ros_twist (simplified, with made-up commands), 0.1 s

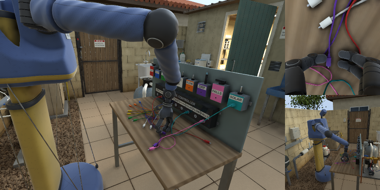R 687 -347 6, -11 -5 -99, 90 42 -12, 30, tips 0 -27 158, 15 25 160, -15 26 160. Base. Camera 278 -1074 550, 31 89 -33, 94 -33 2

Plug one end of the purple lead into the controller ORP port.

twist: {linear: {x: 0.000, y: 0.000, z: 0.000}, angular: {x: 0.00, y: 0.00, z: 0.00}}
gripper: {position: 0.030}
thumb: {thumb_x: 0.000, thumb_y: 0.000, thumb_z: 0.000}
index: {index_x: 0.000, index_y: 0.000, index_z: 0.000}
middle: {middle_x: 0.000, middle_y: 0.000, middle_z: 0.000}
cmd_vel: {linear: {x: 0.000, y: 0.000}, angular: {z: 0.00}}
